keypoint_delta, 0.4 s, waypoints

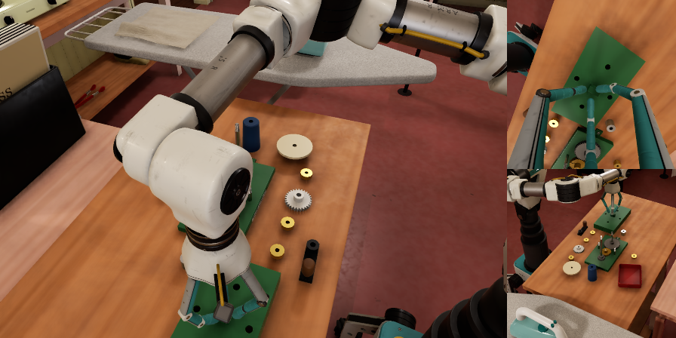R -49 537 238, 0 100 0, -94 0 34, 22, tips 0 -18 199, 16 8 198, -15 7 197. Camera 598, -1 70 71, 100 1 0

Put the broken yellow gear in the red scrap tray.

R499420636515499502485499503t500493500i505504502m494505502
